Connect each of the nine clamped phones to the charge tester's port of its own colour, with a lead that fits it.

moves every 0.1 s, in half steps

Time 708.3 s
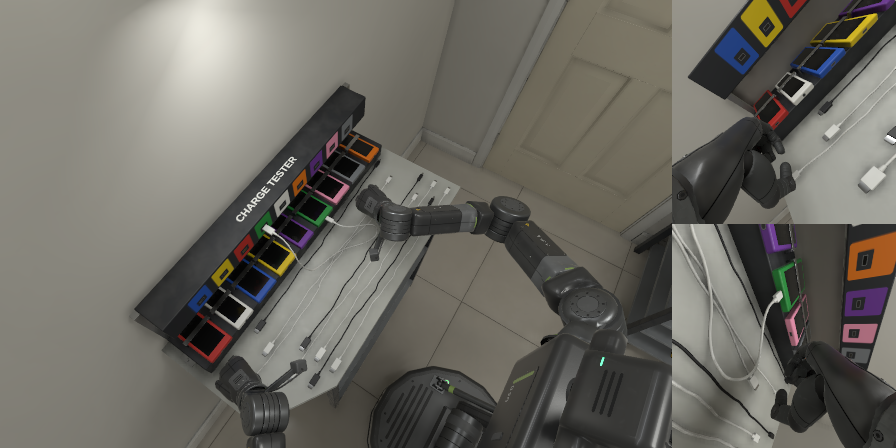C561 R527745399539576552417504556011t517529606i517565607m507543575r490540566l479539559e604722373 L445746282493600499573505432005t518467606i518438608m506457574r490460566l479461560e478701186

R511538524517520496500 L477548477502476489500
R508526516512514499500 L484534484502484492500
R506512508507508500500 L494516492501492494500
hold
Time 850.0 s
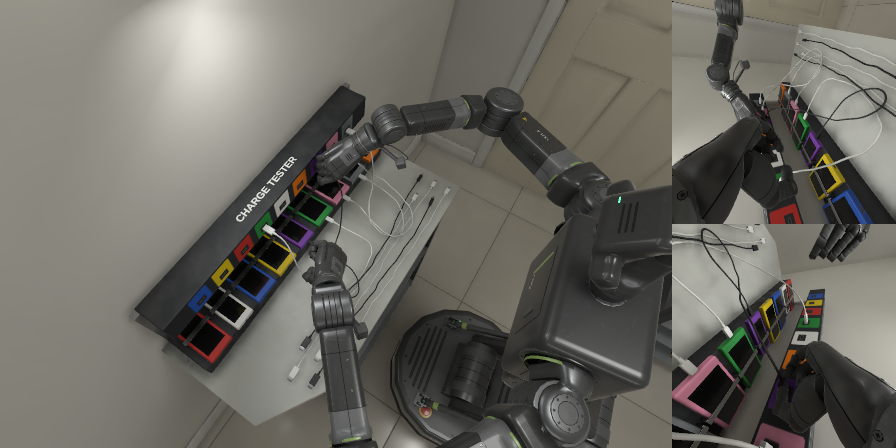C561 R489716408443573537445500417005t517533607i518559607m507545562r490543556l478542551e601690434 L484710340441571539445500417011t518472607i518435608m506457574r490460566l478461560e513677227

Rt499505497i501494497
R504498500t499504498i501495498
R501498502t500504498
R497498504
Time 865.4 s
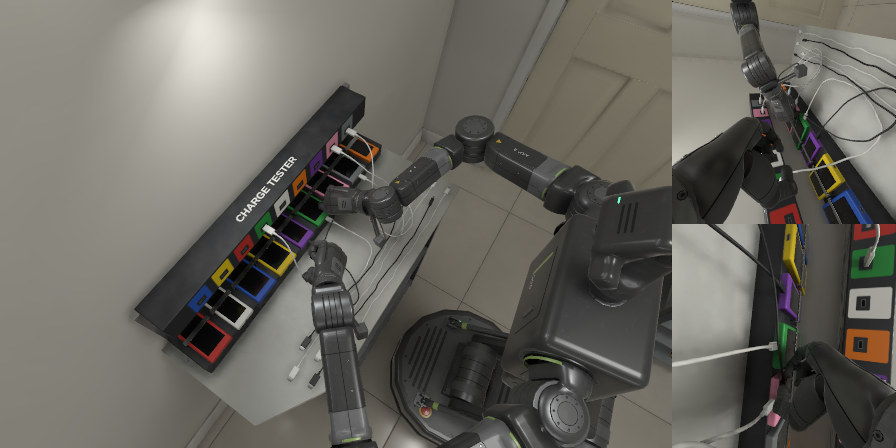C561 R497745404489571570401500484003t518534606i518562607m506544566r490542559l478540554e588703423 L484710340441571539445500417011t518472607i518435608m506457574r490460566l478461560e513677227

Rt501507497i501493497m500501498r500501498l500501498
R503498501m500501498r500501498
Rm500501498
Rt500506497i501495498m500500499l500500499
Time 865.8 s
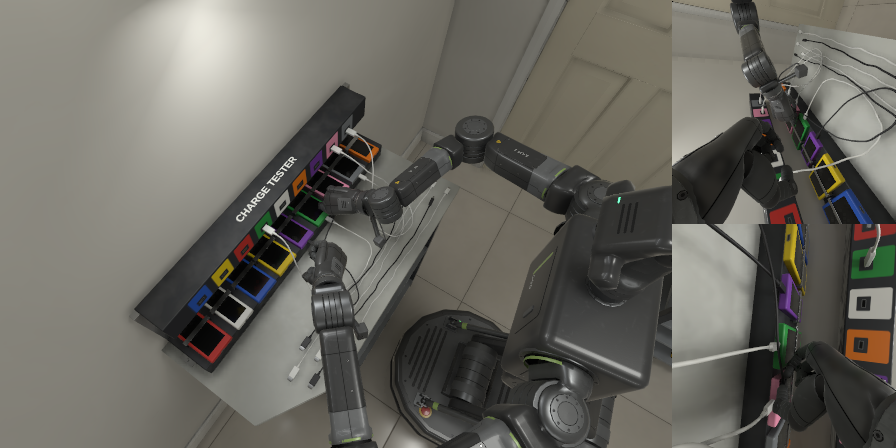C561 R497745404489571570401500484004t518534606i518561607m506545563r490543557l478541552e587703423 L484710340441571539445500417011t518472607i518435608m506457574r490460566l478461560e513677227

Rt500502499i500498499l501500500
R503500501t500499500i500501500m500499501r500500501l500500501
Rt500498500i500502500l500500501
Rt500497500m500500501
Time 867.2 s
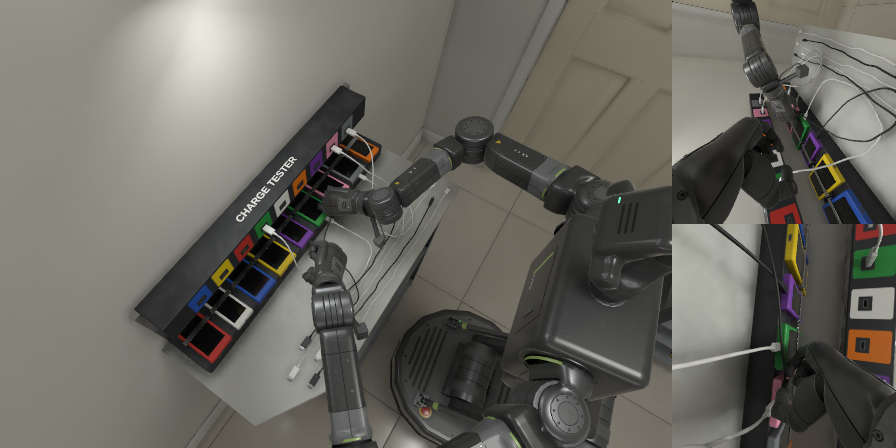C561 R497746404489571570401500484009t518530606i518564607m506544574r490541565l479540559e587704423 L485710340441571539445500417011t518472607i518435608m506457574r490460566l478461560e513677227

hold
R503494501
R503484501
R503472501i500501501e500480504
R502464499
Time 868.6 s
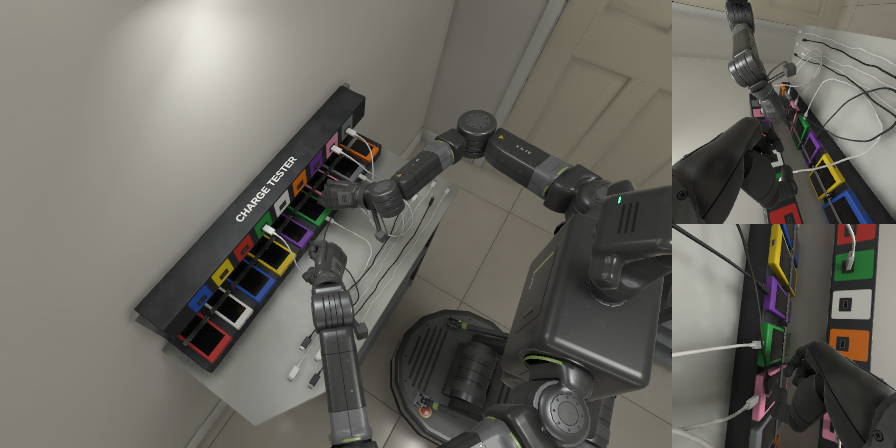C561 R497738404489571570401500485009t518530606i518564608m506544574r490540566l479540559e587699424 L485710340441571539445500417011t518472607i518435608m506457574r490460566l478461560e513677227

R498508505500532500500
R496508506500534500500
R497510508500536500500
R499514507501534502500
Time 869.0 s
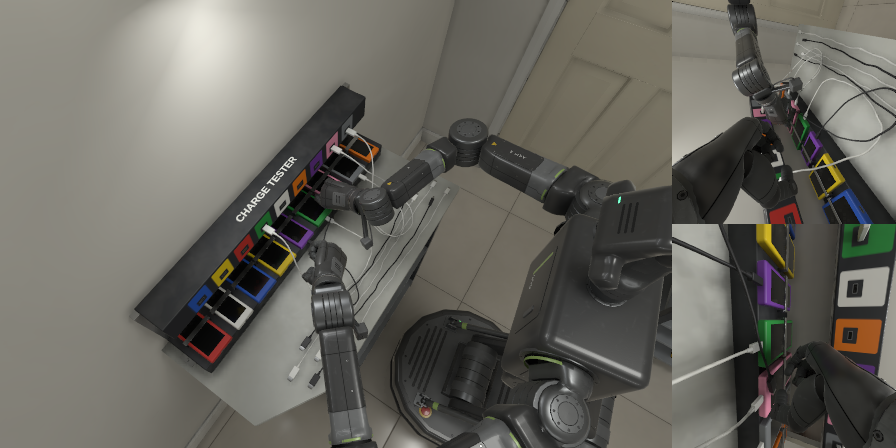C561 R497740405505571570400500507012t518528606i518566607m506544575r490540566l479540559e581702418 L484710340441571539445500417011t518472607i518435608m506457574r490460566l478461560e513677227

R501518506500524500500
R502522504500514500500
R502518504
R503512501
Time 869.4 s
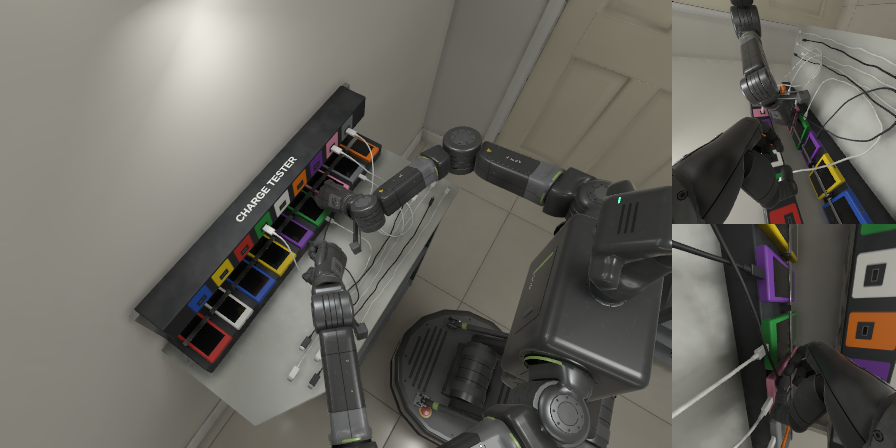C561 R497744406513571569402500519012t518528606i518566607m506544575r490540566l479540559e578704414 L484710340441571539445500417011t518472607i518435608m506457574r490460566l478461560e513677227

R503508501
R503506501
Re497496499
Ri500500501
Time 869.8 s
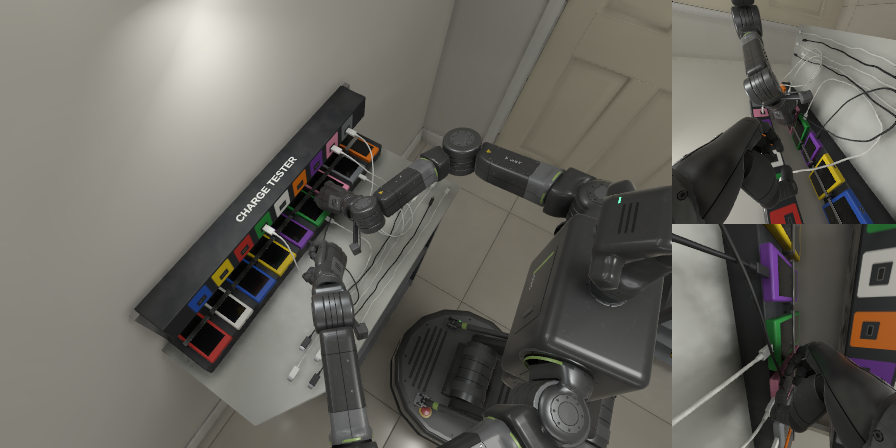C561 R497745406513571569402500519011t518528606i518566607m506544575r490540566l479540559e578704414 L485710340441571539445500417011t518472607i518435608m506457574r490460566l478461560e513677227

hold
hold
R503504501t500505500i500496501
hold
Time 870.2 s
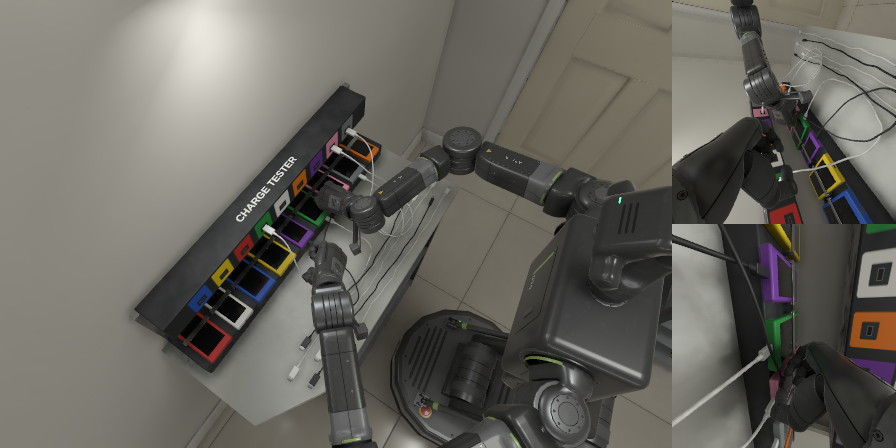C561 R496745406512571569402499518009t518530606i518565607m506544575r490540566l479540559e578704414 L484710340441571539445500417011t518472607i518435608m506457574r490460566l478461560e513677227

Ri501496500
Rt499500500i501495500
Rt500497500
R505502502i501495500
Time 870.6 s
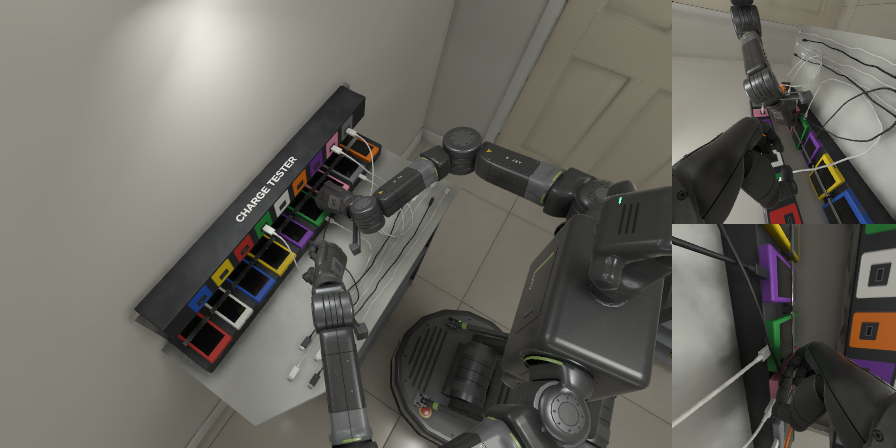C561 R496745406512571569402499518007t517530606i518561607m506544575r490540566l479540559e578704414 L484710340441571539445500417011t518472607i518435608m506457574r490460566l478461560e513677227

R505500502i500495500
R506494499t500499500
R506486499i500496501
R505478497t500501500i500500501
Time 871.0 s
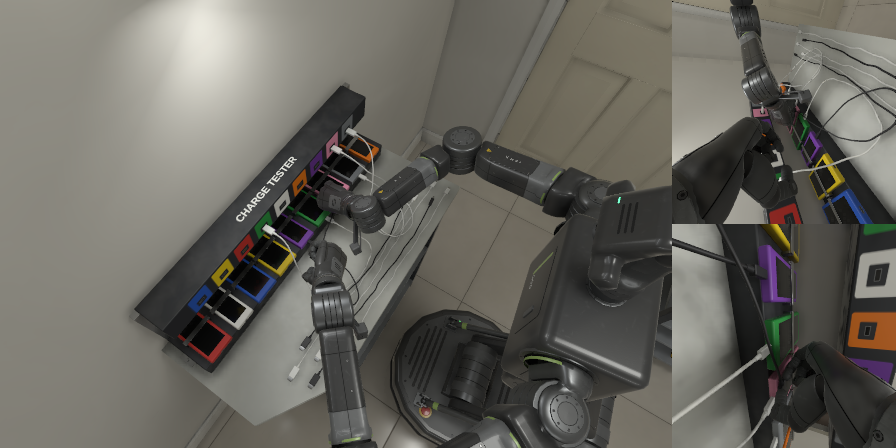C561 R497744405513571569402500518007t518528607i518557608m506544574r490540566l479540559e578704414 L484710340441571539445500417011t518472607i518435608m506457574r490460566l478461560e513677227

R507470492t500505498i501497498m500500499r500500499
R511468486t501509497i502493495m500500497r500500497l500500498
R516468478t501511495i502490493l501500497
R517472476m500500497r500500497
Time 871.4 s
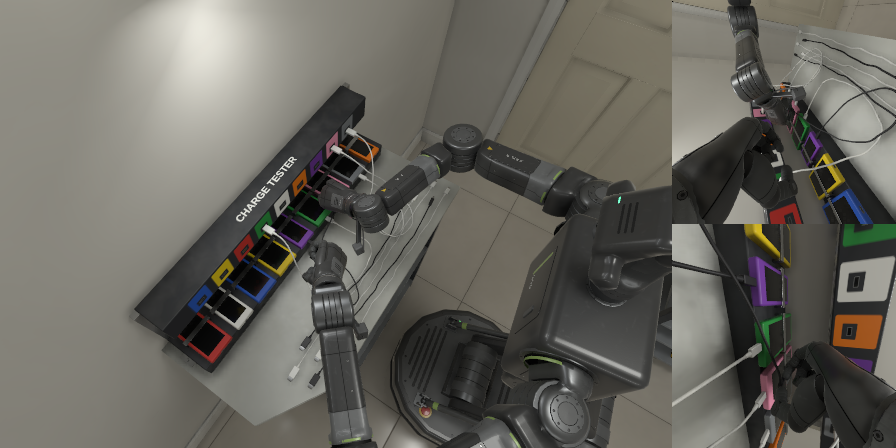C561 R499738402513571569402500518004t518532607i519558608m506544572r490540563l479540557e578701415 L484710340441571539445500417011t518472607i518435608m506457574r490460566l478461560e513677227

R517476476t500511495i502488493m500500497r500500497l501501498
R514480479m500500497l500500498
R510488488t500510495i502487493m500500497r500500497l500500498
hold
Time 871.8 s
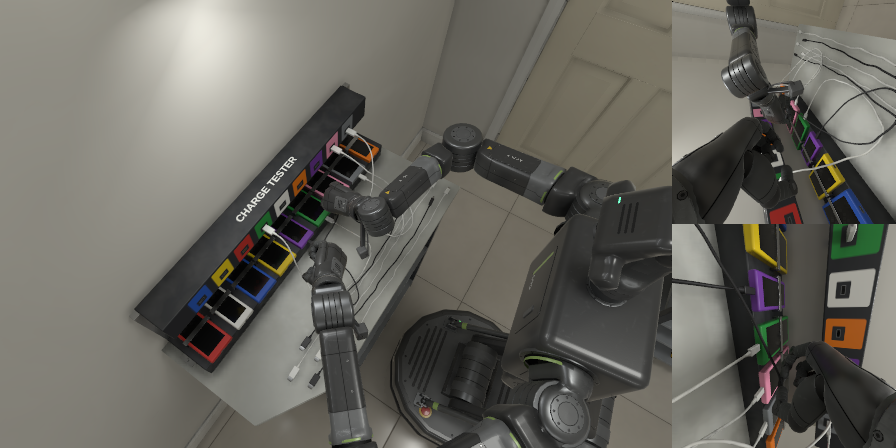C561 R501736399513571569402500518003t518532607i523558608m506544569r491540560l479540555e577700414 L484710340441571539445500417011t518472607i518435608m506457574r490460566l478461560e513677227

Rm500500497r499500497l500501498
hold
hold
Rt503510494m500500497r500501499l500501498
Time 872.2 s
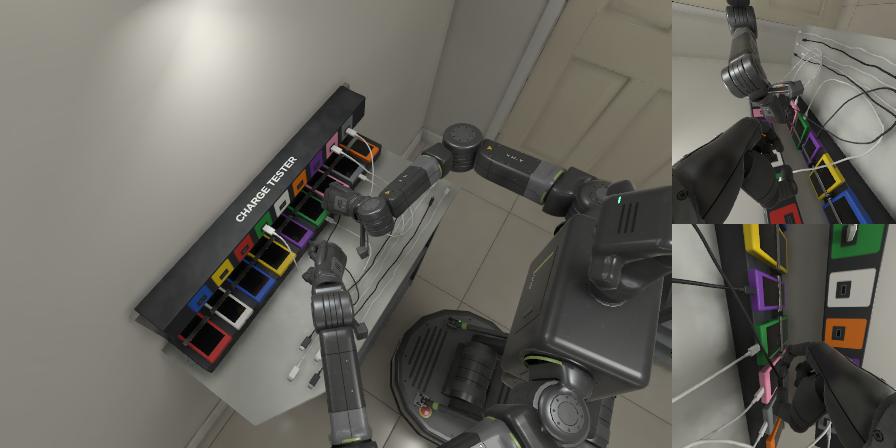C561 R501736399513571569402500518003t517532607i526557609m506544566r490540558l478541553e577700414 L484710340441571539445500417011t518472607i518435608m506457574r490460566l478461560e513677227

hold
hold
Rt504510494i496487492m500501499r500501499
hold
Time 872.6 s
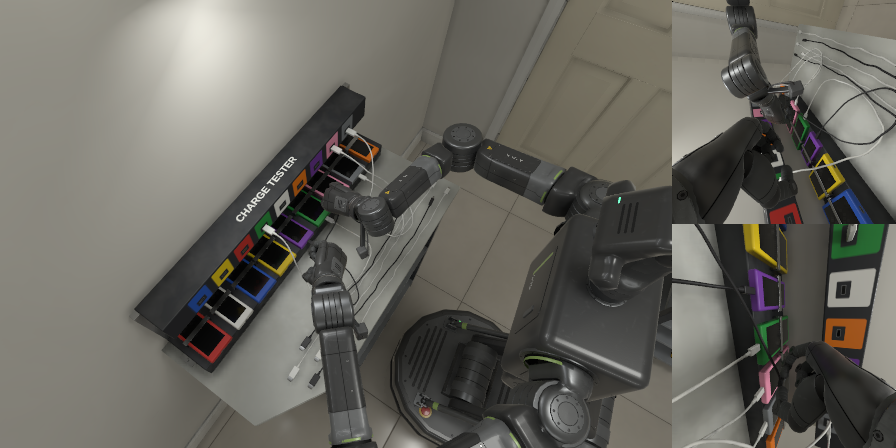C561 R501736399513571569402500518003t518533607i523558609m506544563r490541557l478542551e577700414 L484710340441571539445500417011t518472607i518435608m506457574r490460566l478461560e513677227

hold
Ri503488493r500502499
R503496501
hold
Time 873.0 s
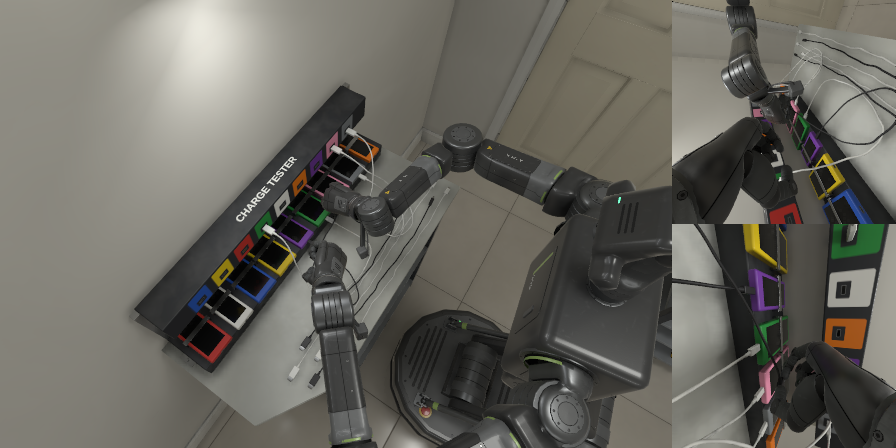C561 R501736399513571569402500518004t520532607i522558609m506545563r490543556l478542551e577700414 L484710340441571539445500417011t518472607i518435608m506457574r490460566l478461560e513677227

Ri500487492
R503498501
hold
hold
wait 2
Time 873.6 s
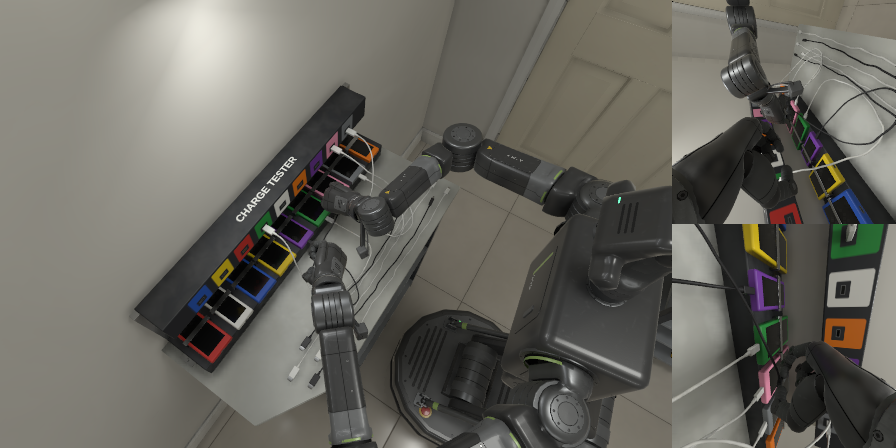C561 R501735399513571569402500518004t520532607i523558609m506545563r490543556l478542551e577700414 L484710340441571539445500417011t518472607i518435608m506457574r490460566l478461560e513677227

hold
R508502485500494500500t501509495
R513506469500484500500t501508496i497488492
R521510449500474500500t501507497i497489493e508504507
R525512438501468502500i498490494e509504509
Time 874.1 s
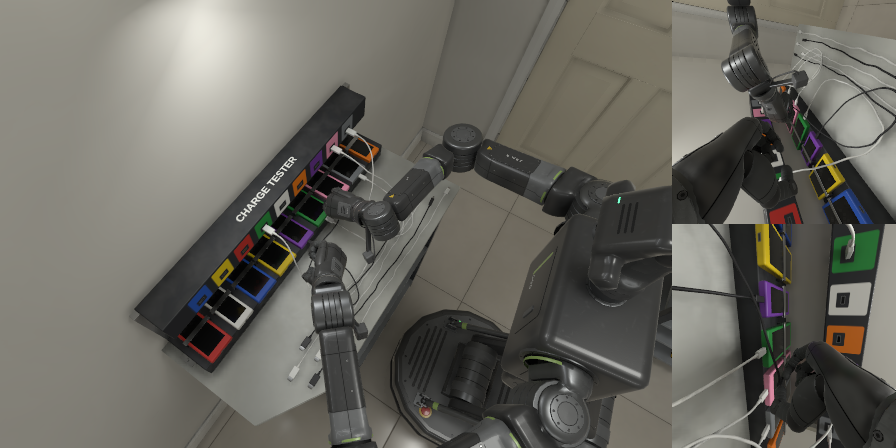C561 R502737394507571570401500510004t520532608i518558609m506545563r490543556l478542551e578701415 L484710340441571539445500417011t518472607i518435608m506457574r490460566l478461560e513677227

R527518430500464500500t501506496i502492495
R525524431500462500500t500506496
R521530435500462500500
R514538439498462501500
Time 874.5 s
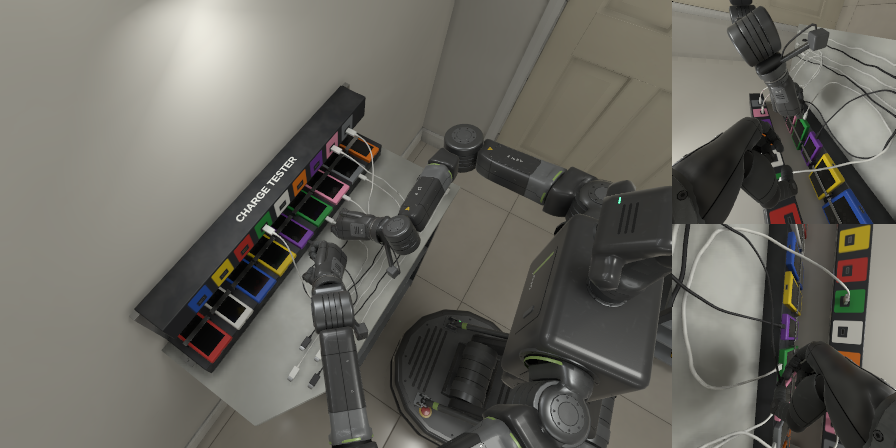C561 R506741381489570570401499486004t521532607i519558608m506545563r490543556l478542551e579703416 L484710340441571539445500417011t518472607i518435608m506457574r490460566l478461560e513677227

R507548443500464500500
R501556448500464500500i501492496
R499562453500468500500e505524497
R497562463498472501500t499505497
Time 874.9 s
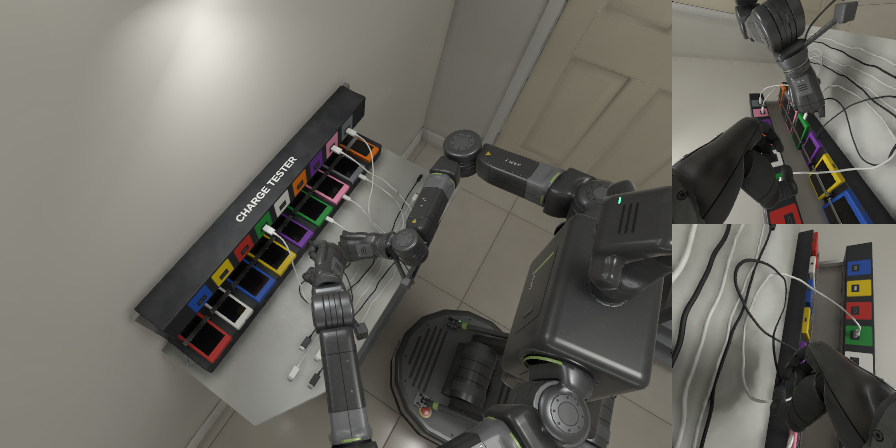C561 R505752371474570566407500463004t521532607i518558608m506545563r490543556l478542551e581708415 L484710340441571539445500417011t518472607i518435608m506457574r490460566l478461560e513677227

R498554479498482501500
R500542491
R502524499t498507496i502491496
hold
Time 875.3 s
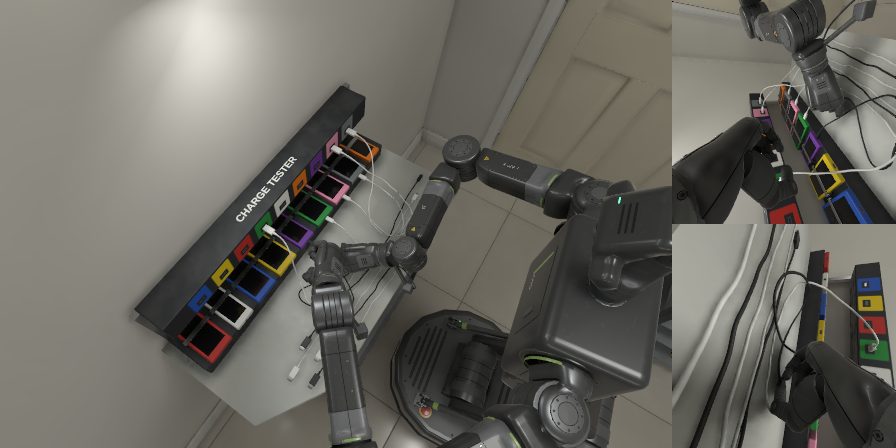C561 R504760368468571563410499456004t520532607i518558609m506545563r490543556l478542551e582712414 L484710340441571539445500417011t518472607i518435608m506457574r490460566l478461560e513677227

hold
hold
R503500501
R504504503
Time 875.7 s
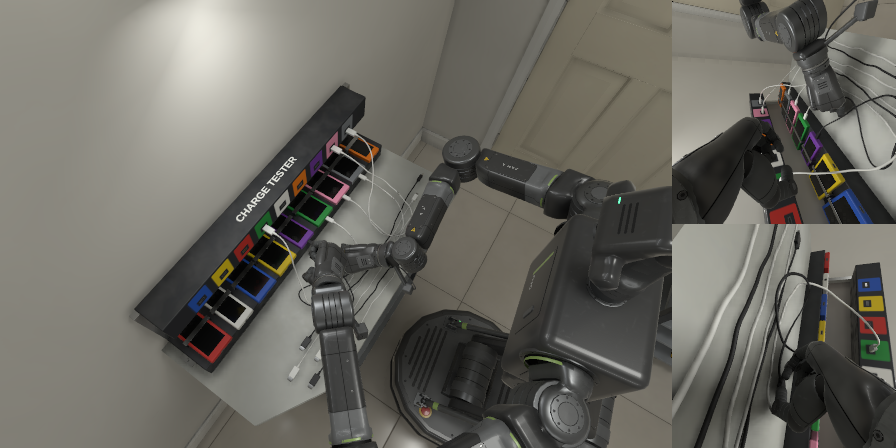C561 R504761367468571563410499456004t519532607i519558609m506545563r490543556l478542551e582713414 L484710340441571539445500417011t518472607i518435608m506457574r490460566l478461560e513677227

R504506503
R503504501
hold
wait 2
Rt500505497i500494496m500500502r500499502l500499501
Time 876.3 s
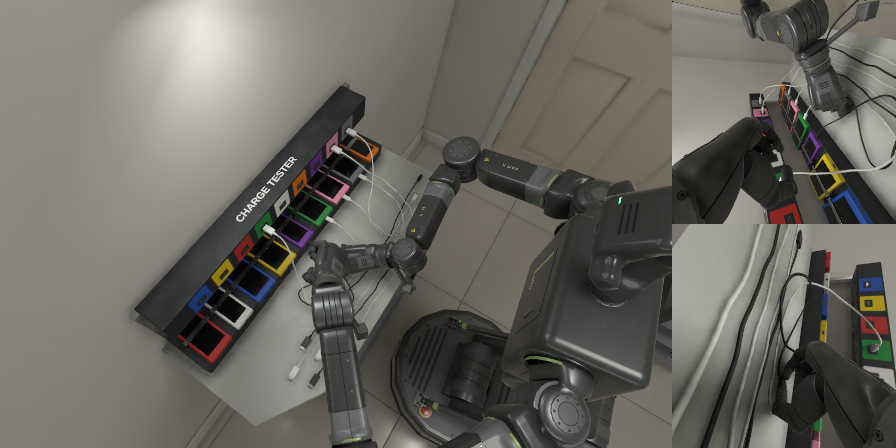C561 R505761367468571563410499456004t518532607i519558609m506545563r490543556l478542551e582713414 L484710340441571539445500417011t518472607i518435608m506457574r490460566l478461560e513677227

Rt500500499i500501498m500500506r500497504l501499504
Rt500497501i499506499m500499510r500498506l501498507
R501500502t500496501i499506499m500498508l500499504
Rt500496501i499506500m500500505r500500503
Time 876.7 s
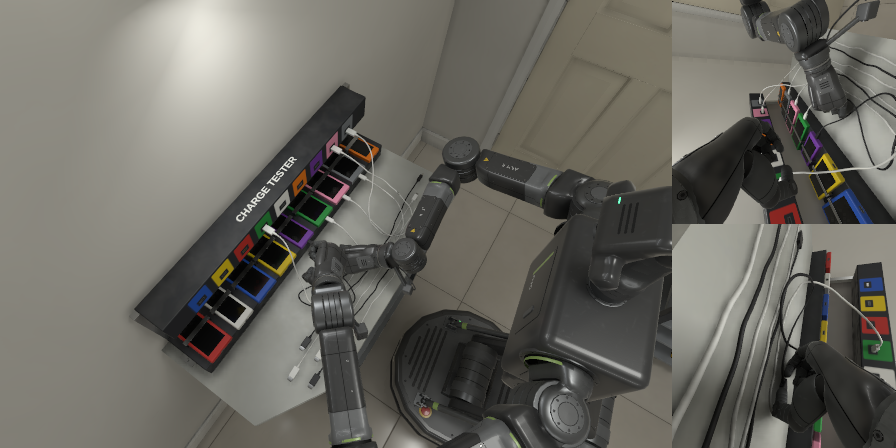C561 R504762367468571563410499456008t517530607i518564608m506543573r490541562l478540557e582713414 L484710340441571539445500417011t518472607i518435608m506457574r490460566l478461560e513677227

Rt500497500i499503500m500500502r500500502l500500502
Rt500497499i500501500r500500502
Ri500499500m500500501r500500502
R504498500r500500502l501500501
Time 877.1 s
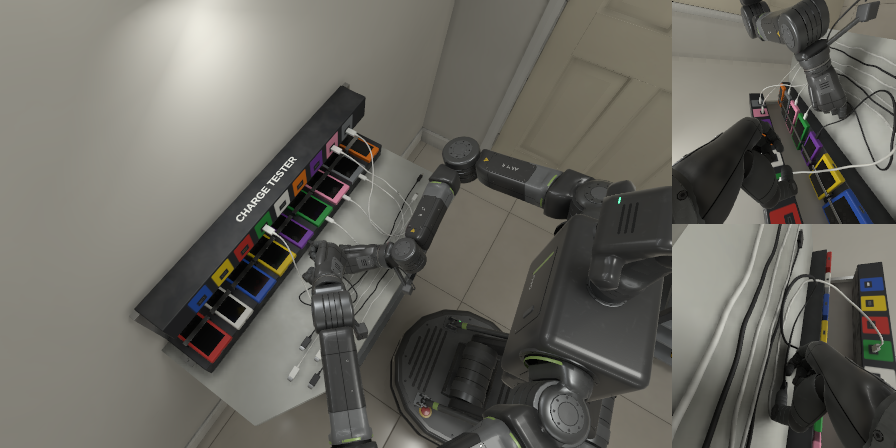C561 R504762367469571563410499456012t517527606i518566608m506543574r490541564l478540559e582713414 L484710340441571539445500417011t518472607i518435608m506457574r490460566l478461560e513677227

R504496500 L504498500
R504480500r500500502 L509504504500504500500
R504460503t501500501r500499501 L514510511500506500500
R507432505499498498500t501501501e497456517 L521518519500510500500
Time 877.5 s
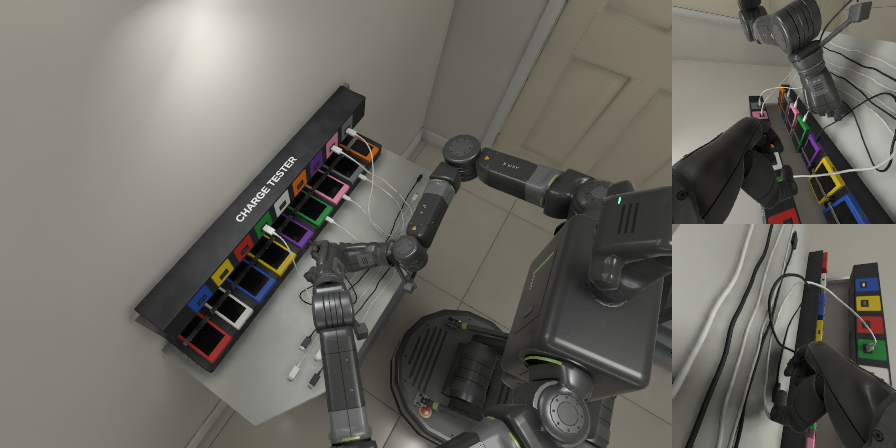C561 R505759368468571563410499456012t517527606i518565608m506543574r490541566l479540559e582712415 L485711341442571540443500418011t518472607i518435608m506457574r490460566l478461560e513678227

R517414512495496496500 L527522522500512500500
R538404526489492492500 L535530529500516500500
R560408539484486486500 L541536533500520500500
R575414550479482481500 L546542537500522500500
